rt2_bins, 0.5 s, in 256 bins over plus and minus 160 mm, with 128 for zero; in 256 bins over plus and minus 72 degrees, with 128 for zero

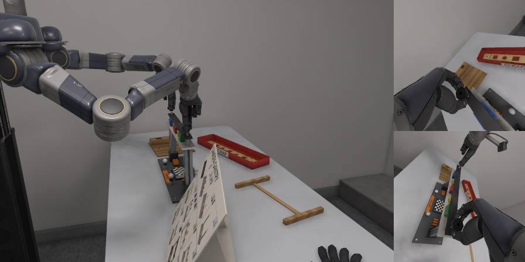R 559 -84 1037, 0 0 -100, 29 96 0, 26, tips 15 24 124, 25 64 126, 6 66 125, -10 42 56, -22 42 51. L 559 266 1038, 0 0 -100, -29 -96 0, 27, tips 15 -24 125, 23 -67 125, 6 -66 125, -10 -43 56, -22 -42 50. Base. Camera 338 -1142 1340, 23 93 -29, 97 -24 -2

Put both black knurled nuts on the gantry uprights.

0 128 128 120 128 128 128 224 128 128 128 128 128 128 128 128 128 128 128 128 128 128 128 128 128 120 129 129 128 222 128 128 128 128 128 128 128 128 128 128 128 128 128 128 128 128 128 128
